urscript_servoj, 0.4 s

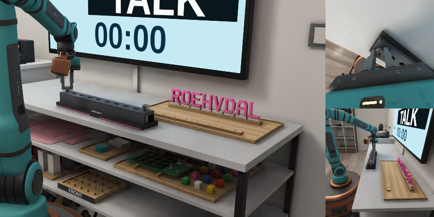R joints -60 -8 121 0 67 165, 307 422 82, 0 0 -100, 96 -26 0, 23. Base. Camera 14 -1197 416, 40 88 -25, 91 -41 3
servoj([-1.0425, -0.1399, 2.1041, 0.0008, 1.1745, 2.8787])
rq_move(201)
set_base([0.000, 0.000, 0.0000])

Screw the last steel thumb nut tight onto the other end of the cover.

servoj([-1.0417, -0.1402, 2.1029, 0.0012, 1.1773, 2.8777])
rq_move(176)
